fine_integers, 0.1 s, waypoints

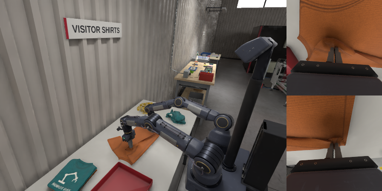R 571 -225 33, -47 -3 -88, 7 -100 0, 4. L 624 101 40, -23 -1 -97, 7 -100 0, 3. Base. Camera 9 853 889, 52 -76 -39, -81 -58 4
57112,-22493,3295,30327,1092,-7615,431,62377,10062,3988,31135,1149,-3566,283,0,0,0

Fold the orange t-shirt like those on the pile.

54903,-22840,3295,30359,1090,-7414,401,60168,9715,3988,31141,1157,-3488,11,1908,-1,10
